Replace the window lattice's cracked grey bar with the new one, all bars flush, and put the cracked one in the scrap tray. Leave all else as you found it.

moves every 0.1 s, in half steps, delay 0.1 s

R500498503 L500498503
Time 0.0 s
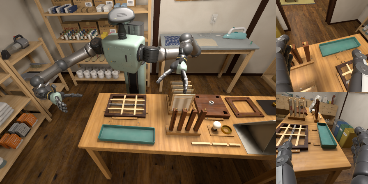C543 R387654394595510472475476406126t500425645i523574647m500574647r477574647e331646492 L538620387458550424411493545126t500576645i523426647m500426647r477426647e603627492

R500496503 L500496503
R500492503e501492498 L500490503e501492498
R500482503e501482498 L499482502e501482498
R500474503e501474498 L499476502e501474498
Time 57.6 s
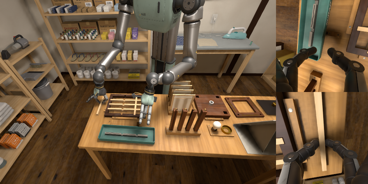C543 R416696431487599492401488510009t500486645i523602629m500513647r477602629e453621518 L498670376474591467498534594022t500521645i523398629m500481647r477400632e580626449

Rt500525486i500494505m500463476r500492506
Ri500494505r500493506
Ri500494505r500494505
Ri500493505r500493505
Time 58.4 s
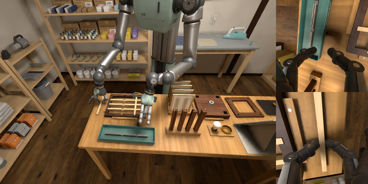C543 R416696431487599492401488510005t500488644i523588640m500511646r477589640e453621518 L498670376474591467498534594022t500521645i523398629m500481647r477400632e580626449

R506458502i500493504r500496502
R514454501i500493503r500499500
R534460498r500499500
R562472496r500497502
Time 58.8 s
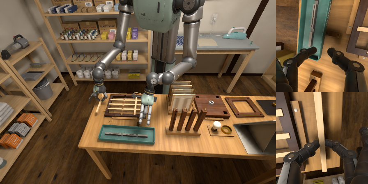C543 R418688431487599492401488510005t500488644i523579644m500511646r477585642e457623519 L498670376474591467498534594022t500521645i523398629m500481647r477400632e580626449

R591486494
R610494491r500496502
R620498491r500499500
R621498490
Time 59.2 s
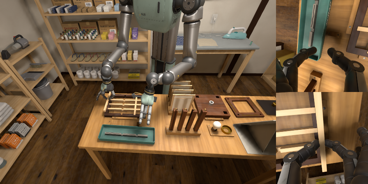C543 R438685429487599492401488510005t500488644i523577645m500511646r477581644e463625522 L498670376474591467498534594022t500521645i523398629m500481647r477400632e580626449

R604502494498500499500r500499500
R578508495
R551514498r500497501
R527518500
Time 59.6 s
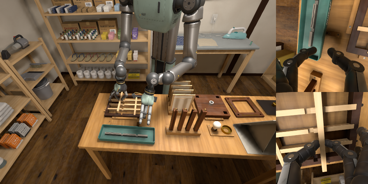C543 R459687428487599492401488510005t500488644i523577645m500511646r477580644e466625522 L499670376474591467498534594022t500521645i523398629m500481647r477400632e580626449

R512514501
hold
hold
hold
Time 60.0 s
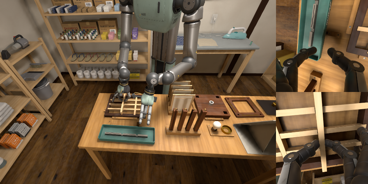C543 R461689428487599492401488510005t500488644i523577645m500511646r477578645e466625522 L498670376474591467498534594022t500521645i523398629m500481647r477400632e580626449

R502500501
R501502498
R501502498
R500504500
R499506502
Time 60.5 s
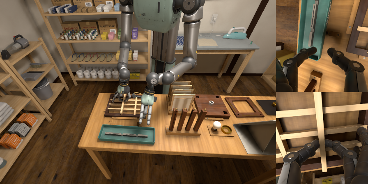C543 R461690427487599492401488510005t500488644i523577645m500511646r477578645e466625521 L499670376474591467498534594022t500521645i523398629m500481647r477400632e580626449

R498508503499500502500
R499508504
R500508503
R502508501
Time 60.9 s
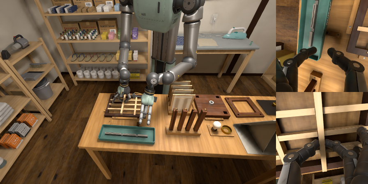C543 R461692427486599491401487510005t500488644i523577645m500511646r477578645e465625521 L499670376474591467498534594022t500521645i523398629m500481647r477400632e580626449

R502508501e493496492
R500508503
R500510503
R500508503
